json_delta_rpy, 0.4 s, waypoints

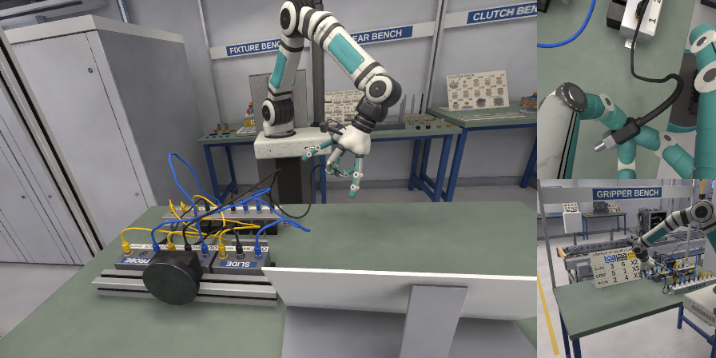R 477 178 172, -2 -49 -87, -76 58 -31, 12, tips 0 -14 132, 90 -29 145, 8 11 132, -8 11 131, -89 -29 145. Base. Camera 1152 87 473, -90 -14 -41, -10 99 -11

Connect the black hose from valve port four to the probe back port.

{"arm": {"position": {"x": -13.3, "y": -7.4, "z": -4.0}, "rotation": {"roll": 2.8, "pitch": -15.9, "yaw": -29.8}, "grip": 0.00, "thumb": {"thumb_x": 0.0, "thumb_y": 10.1, "thumb_z": -8.0}, "index": {"index_x": -1.1, "index_y": 0.6, "index_z": 0.6}, "middle": {"middle_x": -3.8, "middle_y": -8.2, "middle_z": -6.0}, "ring": {"ring_x": 4.0, "ring_y": -7.1, "ring_z": -5.1}, "little": {"little_x": -0.4, "little_y": -0.2, "little_z": -0.5}}, "base": {"forward": 0.0, "left": 0.1, "turn_left": 0.0}}
